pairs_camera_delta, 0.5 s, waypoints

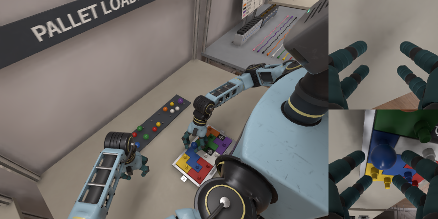R 137 176 797, -13 88 46, 88 32 -37, 44, tips 19 -30 131, 19 30 131, -19 20 130, -19 -23 130. L -112 241 652, 8 64 76, 98 -20 7, 40, tips 18 28 131, 19 -28 131, -19 -28 131, -19 28 131. Base. Camera 1651, -8 -64 -76

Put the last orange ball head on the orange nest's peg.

R: position x=-12 y=-39 z=-20 rotation rx=+0.2 ry=+1.6 rz=+1.9 grip=-12 thumb thumb_x=+0 thumb_y=+7 thumb_z=-1 index index_x=+0 index_y=-9 index_z=-2 middle middle_x=+0 middle_y=-3 middle_z=-1 ring ring_x=+0 ring_y=+5 ring_z=-1 | L: position x=+0 y=+0 z=+0 thumb thumb_x=+0 thumb_y=+0 thumb_z=+0 index index_x=+0 index_y=+0 index_z=+0 middle middle_x=+0 middle_y=+0 middle_z=+0 ring ring_x=+0 ring_y=+1 ring_z=+0 | base forward=+0 left=+0 turn_left=+0.0
